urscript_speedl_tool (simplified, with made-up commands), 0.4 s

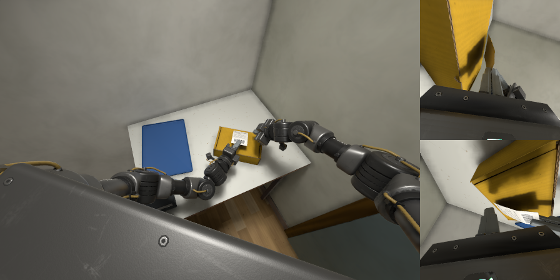R 223 692 514, -25 78 58, -56 37 -74, 0. L 135 709 458, 55 16 82, 4 -99 16, 0. Base. Head 18 56. Camera 825, 0 83 56, 100 0 0

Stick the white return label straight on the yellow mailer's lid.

right: speedl(in_tool([-0.044, 0.057, 0.105, 0.00, 0.00, 0.00]), a=5)
right: rq_move(255)
left: speedl(in_tool([-0.001, -0.062, -0.006, 0.00, 0.00, 0.00]), a=5)
left: rq_move(255)
set_base([0.000, 0.000, 0.000])
set_head([0.00, 0.00])
